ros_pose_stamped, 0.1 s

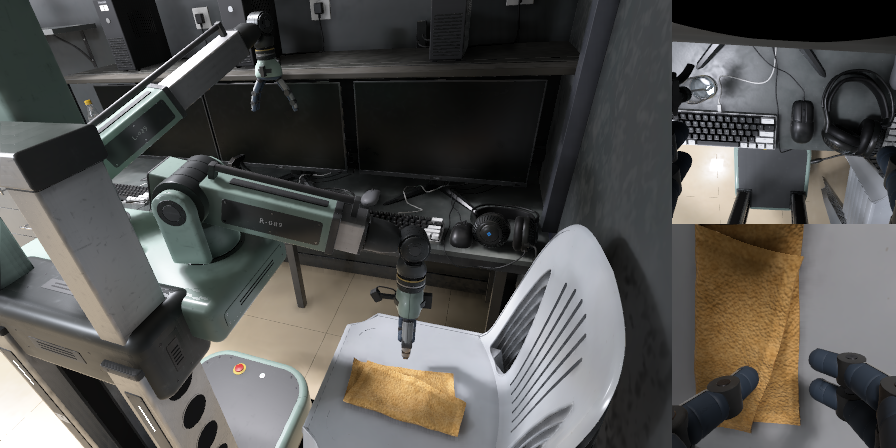R 91 -592 746, -20 1 -98, 97 16 -20, 35, tips 0 -27 146, 12 25 147, -12 25 146. L 634 -44 1112, 0 0 -100, 0 -100 0, 126, tips 0 75 145, 12 -74 147, -12 -74 147. Camera -469 -697 1433, 77 34 -54, 34 -93 -9
right_pose: {position: {x: 0.0911, y: -0.5922, z: 0.7463}, orientation: {x: -0.643, y: -0.759, z: 0.063, w: 0.082}}
right_gripper: {position: 0.0349}
right_thumb: {thumb_x: 0.0000, thumb_y: -0.0266, thumb_z: 0.1457}
right_index: {index_x: 0.0115, index_y: 0.0254, index_z: 0.1469}
right_middle: {middle_x: -0.0115, middle_y: 0.0253, middle_z: 0.1464}
left_pose: {position: {x: 0.6343, y: -0.0441, z: 1.1117}, orientation: {x: -1.000, y: 0.000, z: 0.000, w: 0.000}}
left_gripper: {position: 0.1261}
left_thumb: {thumb_x: 0.0000, thumb_y: 0.0752, thumb_z: 0.1454}
left_index: {index_x: 0.0115, index_y: -0.0741, index_z: 0.1465}
left_middle: {middle_x: -0.0115, middle_y: -0.0741, middle_z: 0.1465}

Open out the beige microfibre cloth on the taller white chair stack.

right_pose: {position: {x: 0.0623, y: -0.6013, z: 0.7352}, orientation: {x: -0.710, y: -0.694, z: 0.084, w: 0.086}}
right_gripper: {position: 0.0352}
right_thumb: {thumb_x: 0.0000, thumb_y: -0.0267, thumb_z: 0.1459}
right_index: {index_x: 0.0115, index_y: 0.0250, index_z: 0.1471}
right_middle: {middle_x: -0.0115, middle_y: 0.0254, middle_z: 0.1470}
left_pose: {position: {x: 0.6344, y: -0.0440, z: 1.1117}, orientation: {x: -1.000, y: 0.000, z: 0.000, w: 0.000}}
